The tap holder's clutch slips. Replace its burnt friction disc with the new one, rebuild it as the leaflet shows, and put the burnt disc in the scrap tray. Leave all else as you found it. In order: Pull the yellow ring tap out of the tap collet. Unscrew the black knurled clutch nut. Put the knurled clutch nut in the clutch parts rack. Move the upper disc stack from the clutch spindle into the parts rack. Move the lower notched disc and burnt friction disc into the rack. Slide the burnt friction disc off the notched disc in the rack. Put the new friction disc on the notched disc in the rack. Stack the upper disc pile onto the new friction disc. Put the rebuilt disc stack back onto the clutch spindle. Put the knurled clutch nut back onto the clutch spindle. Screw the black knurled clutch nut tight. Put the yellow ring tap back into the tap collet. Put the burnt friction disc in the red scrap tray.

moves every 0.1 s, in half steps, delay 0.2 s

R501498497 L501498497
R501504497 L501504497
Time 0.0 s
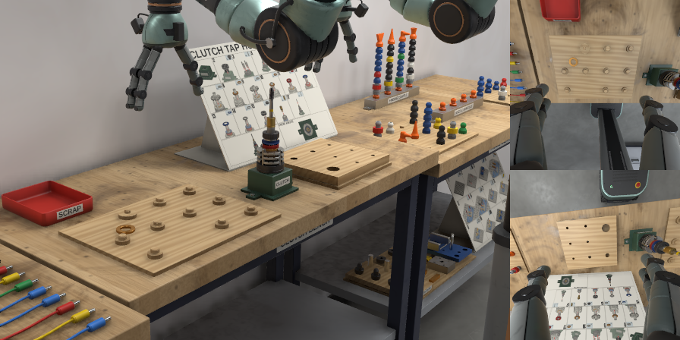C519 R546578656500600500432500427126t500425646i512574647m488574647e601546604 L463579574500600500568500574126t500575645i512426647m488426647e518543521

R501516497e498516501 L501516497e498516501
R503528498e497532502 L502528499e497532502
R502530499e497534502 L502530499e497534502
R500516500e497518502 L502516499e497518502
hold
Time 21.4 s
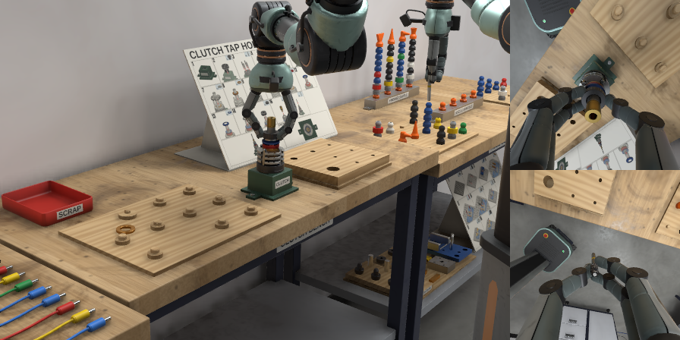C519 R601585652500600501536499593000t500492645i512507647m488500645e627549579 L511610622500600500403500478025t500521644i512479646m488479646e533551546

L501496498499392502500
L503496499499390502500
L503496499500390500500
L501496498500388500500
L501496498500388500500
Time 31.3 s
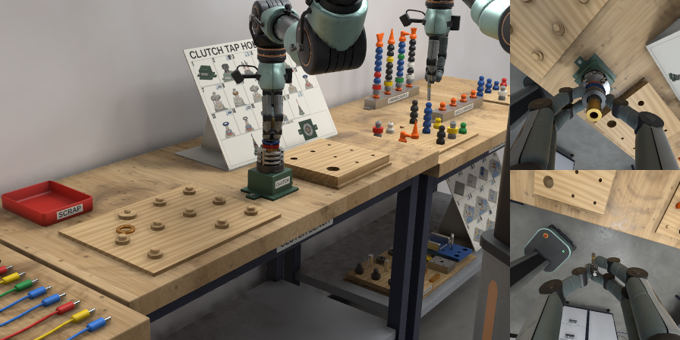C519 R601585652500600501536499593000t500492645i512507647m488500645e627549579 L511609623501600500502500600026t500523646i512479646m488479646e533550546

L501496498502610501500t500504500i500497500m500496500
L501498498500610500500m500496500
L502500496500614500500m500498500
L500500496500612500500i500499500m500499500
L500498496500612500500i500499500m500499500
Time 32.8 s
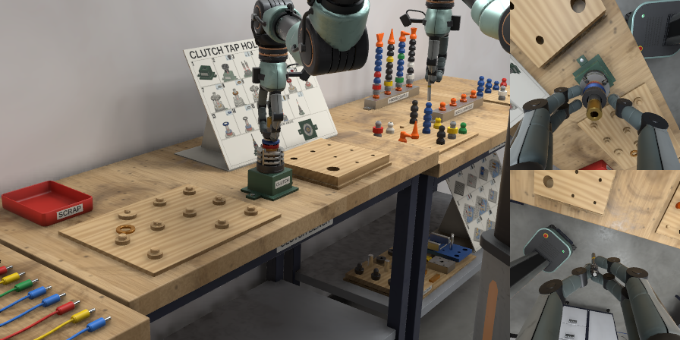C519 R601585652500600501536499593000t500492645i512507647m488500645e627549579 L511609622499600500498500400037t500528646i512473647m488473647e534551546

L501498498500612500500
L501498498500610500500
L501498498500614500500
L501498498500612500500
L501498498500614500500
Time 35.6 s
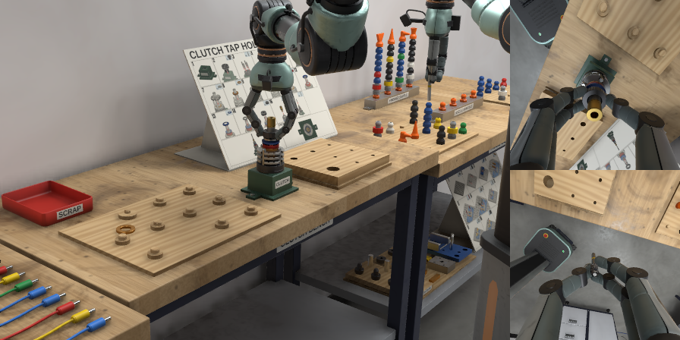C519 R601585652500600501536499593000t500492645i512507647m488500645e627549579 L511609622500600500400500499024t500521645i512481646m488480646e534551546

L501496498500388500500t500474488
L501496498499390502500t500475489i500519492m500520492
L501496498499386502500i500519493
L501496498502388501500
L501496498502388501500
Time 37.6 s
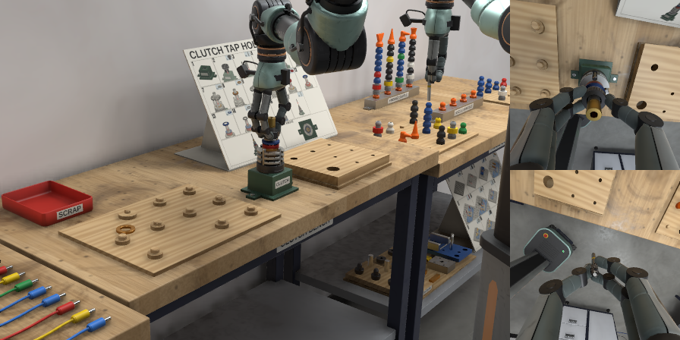C519 R601585652500600501536499593000t500492645i512507647m488500645e627549579 L511609623501600500542500591024t500521645i512481646m488480646e533550546

L501498498500432500500t500477491m500518493
hold
hold
L504496497500500500500
hold
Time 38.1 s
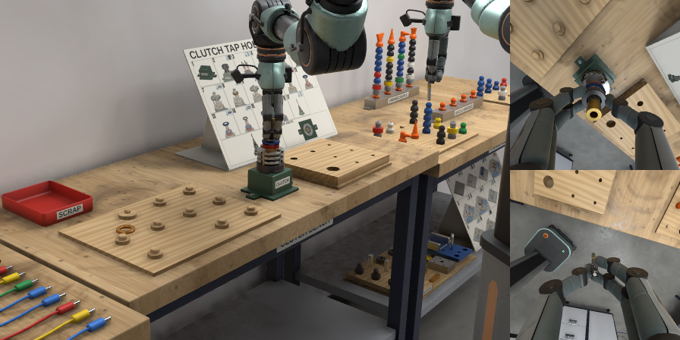C519 R601585652500600501536499593000t500492645i512507647m488500645e627549579 L511609623501600500493500600024t500521645i512481646m488480646e533550546

Li500517494
Lt500483494i500513496m500514495
L501498498500502500500t500494499i500504499m500505499
L501498498500510500500t500501500i500499500m500499500
L502498496500548500500t500502500i500498500m500498500
L502498496500588500500t500503500i500497500m500497500
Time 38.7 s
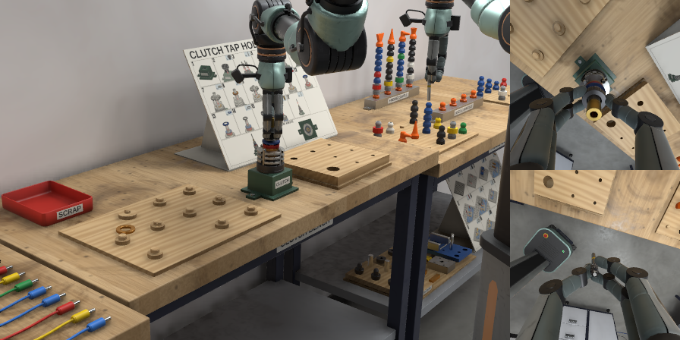C519 R601585652500600501536499593000t500492645i512507647m488500645e627549579 L511609623501600500495500600025t500522646i512480647m488479647e533550546

L501498498500606500500t500503500i500496500m500496500
L501498498500610500500t500504500i500494500m500495500
L502498496500614500500i500496500m500497500
L502498496500612500500t500501500
L502498496501610498500
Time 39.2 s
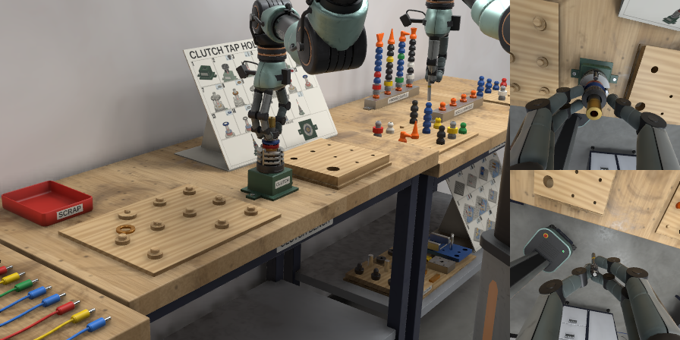C519 R601585652500600501536499593000t500492645i512507647m488500645e627549579 L511609623500600499573500568036t500527646i512474647m488474647e534550546

L501496498501612498500
L499496497502612501500
L499498497502612501500
L500498496500612500500
L500498496500612500500
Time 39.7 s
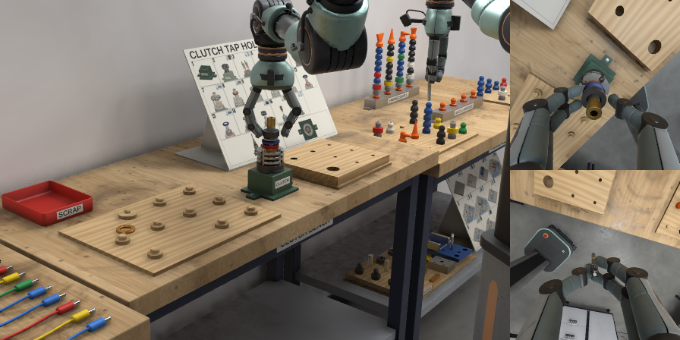C519 R601585652500600501536499593000t500492645i512507647m488500645e627549579 L511609623500600500595500470038t500528646i512473647m488473647e534550546

L501498498500612500500
L501498498500610500500
L499498497500612500500
L499498497500614500500
L499498497500612500500
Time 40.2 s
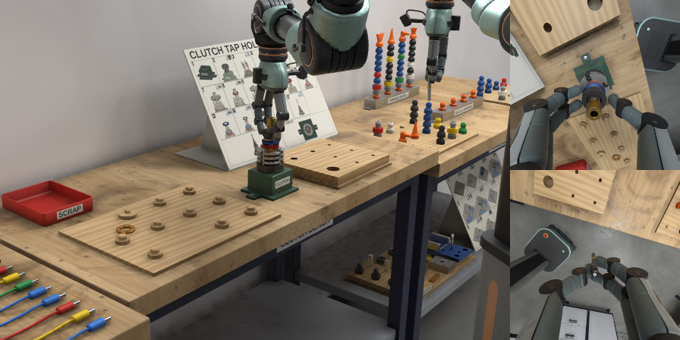C519 R601585652500600501536499593000t500492645i512507647m488500645e627549579 L511609622499600500520500402038t500528646i512473647m488473647e534551546

L499498497500612500500
L499498497500612500500
L501498498500612500500
L501498498500612500500
L501498498500612500500
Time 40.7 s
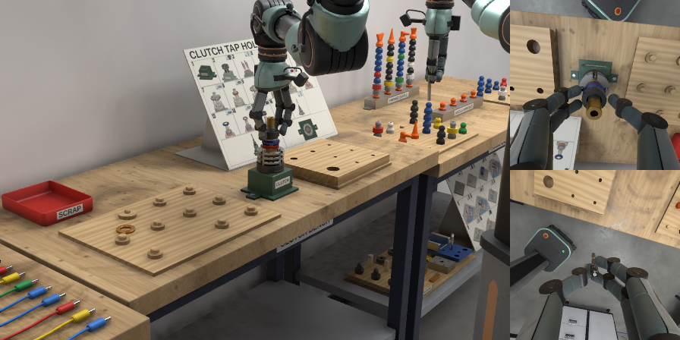C519 R601585652500600501536499593000t500492645i512507647m488500645e627549579 L511609622499600500424500435038t500528646i512473647m488473647e534551546

L500498500500612500500
L500498500500612500500
L501498498500614500500
L501498498500606500500
L501498498500566500500
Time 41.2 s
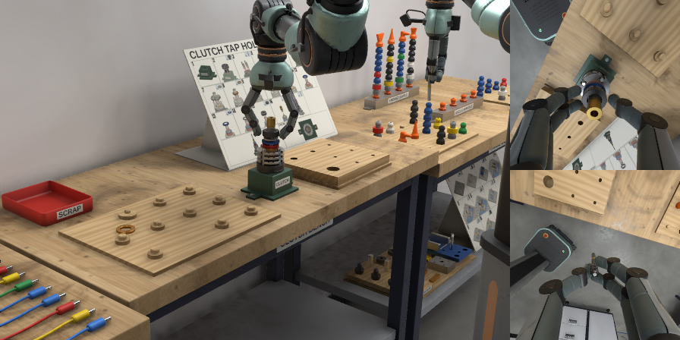C519 R601585652500600501536499593000t500492645i512507647m488500645e627549579 L511609623500600500406499535038t500528646i512473647m488473647e534551546

L501496498500522500500
hold
hold
Lt500495500i500505500m500505500
L501498498500498500500t500494500i500506500
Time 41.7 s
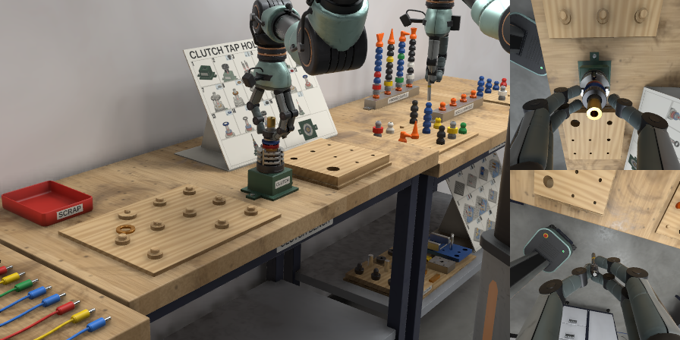C519 R601585652500600501536499593000t500492645i512507647m488500645e627549579 L511609623500600500428500569038t500528646i512473647m488473647e534550546

L501498498500496500500t500494500m500505500
L501498498500490500500t500499500i500506500m500506500
L502498496500454500500t500493498i500505499m500504499
L502498496500414500500t500482493i500513496m500513496
L501500498500394500500t500472487i500519492m500519492
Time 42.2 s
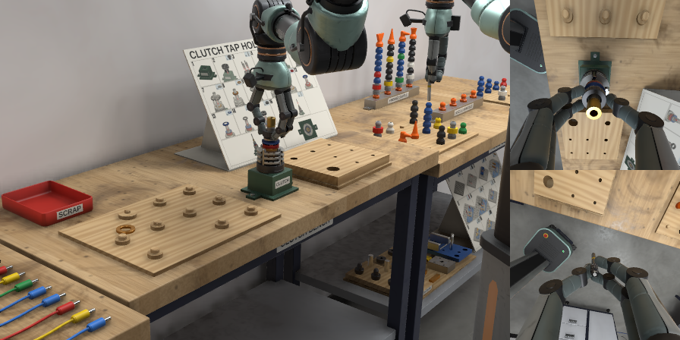C519 R601585652500600501536499593000t500492645i512507647m488500645e627549579 L511609623500600500417500556028t500524646i512478647m488479647e534550546

L501498498500390500500i500519492
L502498496502386501500i500520492m500519493
L502496496502386501500t500473488
L502496496500386500500i500521492m500520493
L502498496500388500500
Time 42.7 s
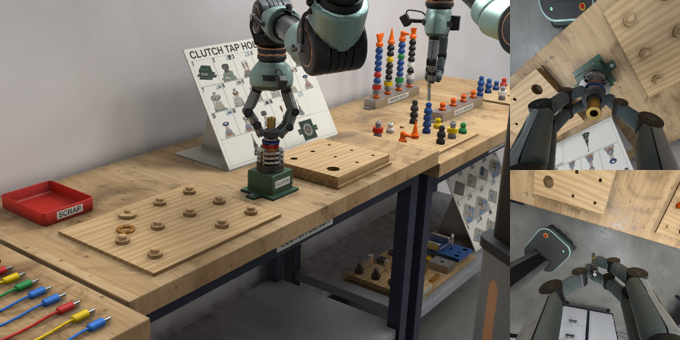C519 R601585652500600501536499593000t500492645i512507647m488500645e627549579 L511609623499600501409500458025t500522645i512479646m488480646e534551546

L502498496500388500500
L504496497500386500500
L503496499500388500500
L503498499500388500500
L503496499500388500500
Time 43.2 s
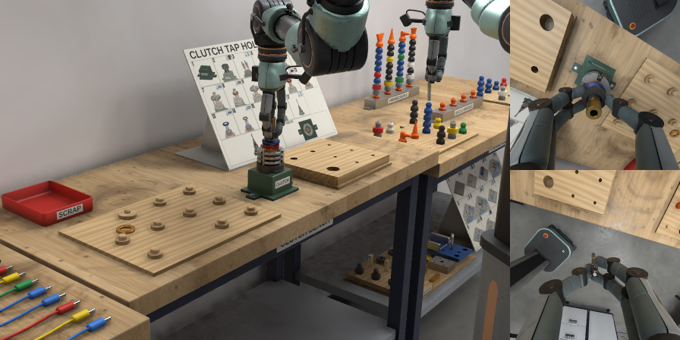C519 R601585652500600501536499593000t500492645i512507647m488500645e627549579 L511609622500600500494500400025t500522645i512479646m488480646e534551546

L503496499498388499500
L503498499498388499500
L501496498500386500500
L501496498500390500500
L501498498500386500500
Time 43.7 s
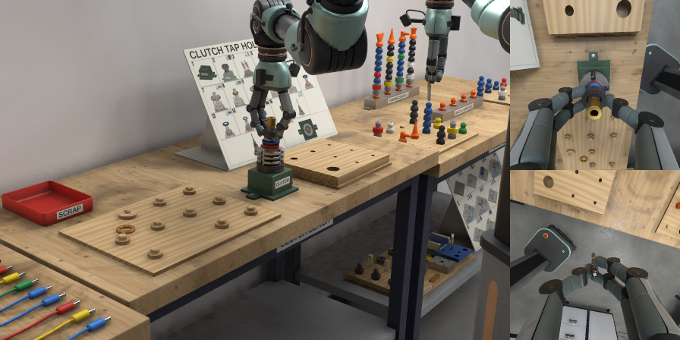C519 R601585652500600501536499593000t500492645i512507647m488500645e627549579 L511609622500600500584500445025t500522645i512479646m488480646e534550546

L503496499500388500500
L503496499500388500500
L500496500500390500500
L500496500500388500500
L501496498500388500500
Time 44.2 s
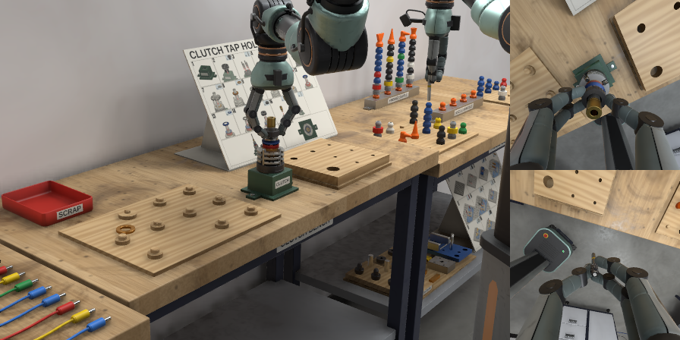C519 R601585652500600501536499593000t500492645i512507647m488500645e627549579 L511609623500600500588500548025t500522645i512479646m488480646e534550546

L501496498500390500500
L501496498500390500500
L501496498500396500500
L501496498500432500500
hold
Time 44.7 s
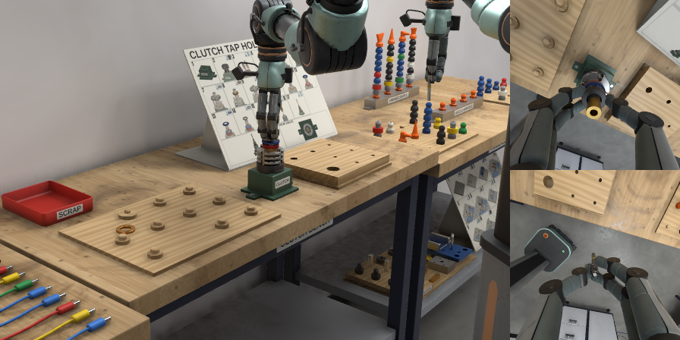C519 R601585652500600501536499593000t500492645i512507647m488500645e627549579 L511609623500600500503500600025t500522645i512479646m488480646e534550546

hold
hold
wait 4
Lt500486496i500511497m500510497
L502496496500510500500t500501500i500501500m500501500
L502496496500548500500t500501500i500499500m500499500
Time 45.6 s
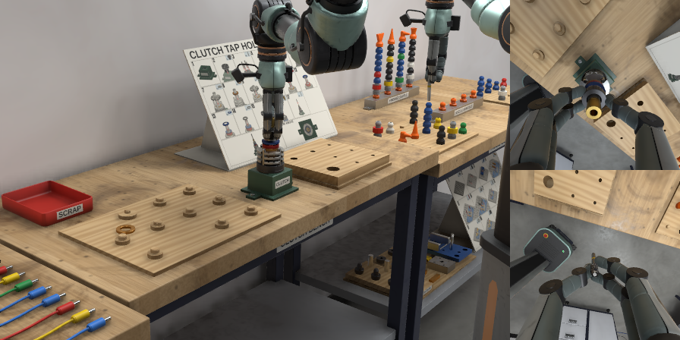C519 R601585652500600501536499593000t500492645i512507647m488500645e627549579 L511609623500600500493500600025t500522645i512479647m488480646e534550546

L502496496501588498500t500502500i500497500m500497500
L501496498503608499500t500503500i500496500m500496500
L501498498502610501500t500504500i500496500m500494500
L502500496500610500500t500504500m500495500
L502500496500614500500t500502500m500497500
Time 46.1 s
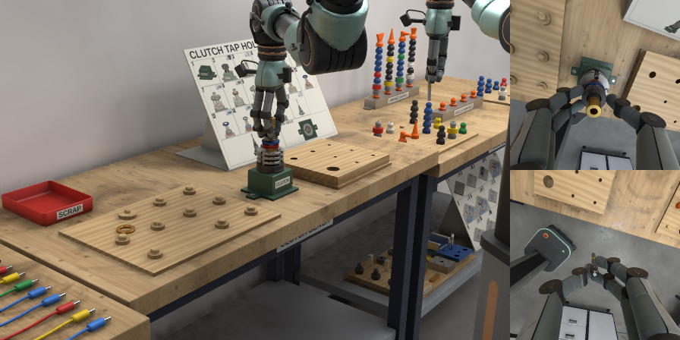C519 R601585652500600501536499593000t500492645i512507647m488500645e627549579 L511608623500600500565500576034t500526646i512475647m488476647e534550546

L501498498500612500500
L502498496500612500500
L500496496500610500500
L500498496500614500500
L499498497501614498500
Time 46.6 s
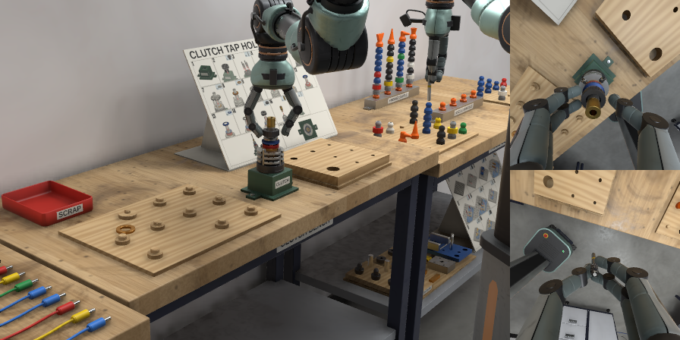C519 R601585652500600501536499593000t500492645i512507647m488500645e627549579 L512608623500600499598500481038t500528646i512473647m488473647e534550546

L499498497501610498500
L499498497500612500500
L501498498500614500500
L501498498500610500500
L499498497502610501500
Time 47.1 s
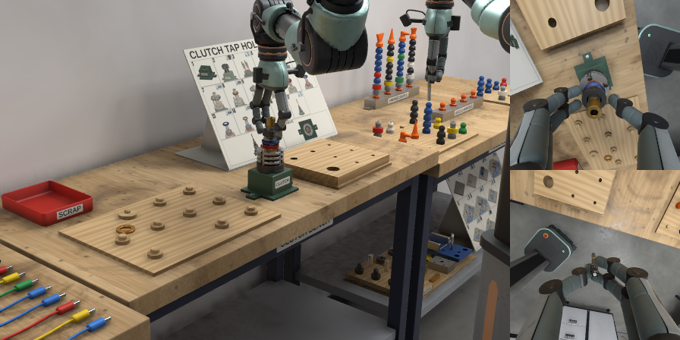C519 R601585652500600501536499593000t500492645i512507647m488500645e627549579 L511608622500600499529499404038t500528646i512473647m488473647e534550546

L499498497500610500500
L499498497500612500500
L501498498501612498500
L501498498500612500500
L501498498500612500500
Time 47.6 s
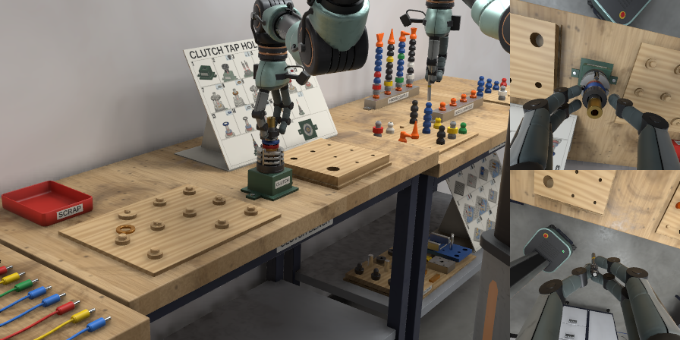C519 R601585652500600501536499593000t500492645i512507647m488500645e627549579 L511608622500600500431500428038t500528646i512473647m488473647e534551546

L501498498500612500500
L501498498500610500500
L501496498500612500500
L500496500501612498500
L500498500501602498500
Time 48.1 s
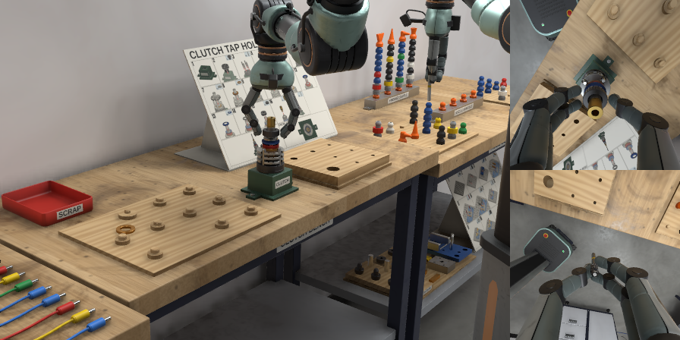C519 R601585652500600501536499593000t500492645i512507647m488500645e627549579 L511608623500600500404500527038t500528646i512473647m488473647e534551546

L501498498502564501500
L501498498502524501500
L502498496500504500500
hold
L501498498t500495500i500505500m500505500
